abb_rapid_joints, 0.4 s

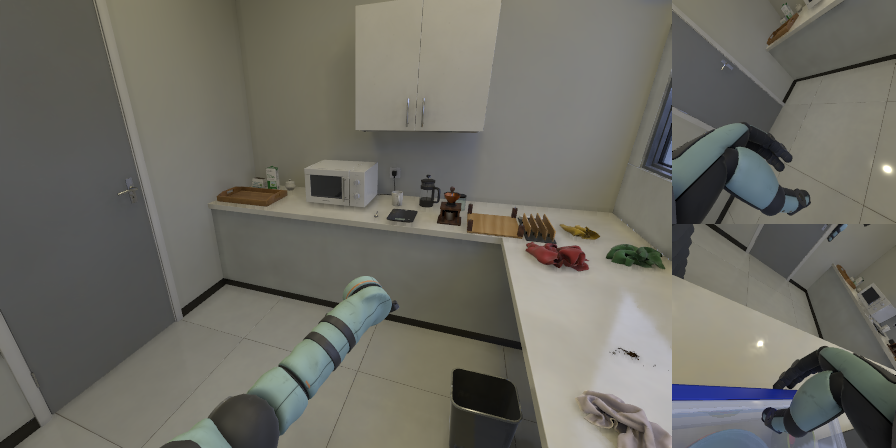R joints -5 72 -13 97 112 -58 -40, 343 -438 845, -5 -7 -100, 62 78 -8, 28, tips 13 23 104, 18 54 105, 3 73 105. L joints 60 14 -13 51 28 -115 114, 647 259 957, 2 1 -100, -46 -89 -2, 34, tips 13 -16 105, 18 -63 106, 3 -62 105. Torso joints 313. Base. Camera 111 34 1481, 86 36 -37, 38 -92 -2
T_ROB_R: MoveAbsJ [-5.4,72.3,-13.2,96.9,112.2,-57.9,-40.4], vmax, fine, tool0;
T_ROB_R: g_MoveTo 27.8;
T_ROB_R: Set_thumb [12.8,22.7,103.9];
T_ROB_R: Set_index [17.6,53.7,104.7];
T_ROB_R: Set_middle [3.5,72.5,105.2];
T_ROB_L: MoveAbsJ [59.8,14.4,-13.3,51.3,27.7,-114.6,113.7], vmax, fine, tool0;
T_ROB_L: g_MoveTo 34.0;
T_ROB_L: Set_thumb [12.7,-16.0,105.0];
T_ROB_L: Set_index [17.8,-63.0,105.6];
T_ROB_L: Set_middle [3.0,-62.2,105.2];
Set_torso [313.0];
Set_base [0.0,0.0,0.0];

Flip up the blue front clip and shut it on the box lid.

T_ROB_R: MoveAbsJ [-5.4,71.9,-13.1,96.5,112.3,-57.9,-40.9], vmax, fine, tool0;
T_ROB_R: g_MoveTo 0.0;
T_ROB_R: Set_thumb [17.8,57.6,87.8];
T_ROB_R: Set_index [16.5,25.1,91.9];
T_ROB_R: Set_middle [3.5,55.8,101.9];
T_ROB_L: MoveAbsJ [59.9,14.3,-13.4,51.0,27.7,-114.5,113.7], vmax, fine, tool0;
T_ROB_L: g_MoveTo 34.3;
T_ROB_L: Set_thumb [12.9,-16.3,105.0];
T_ROB_L: Set_index [18.4,-62.9,106.0];
T_ROB_L: Set_middle [3.0,-62.2,105.1];
Set_base [0.1,0.1,0.0];
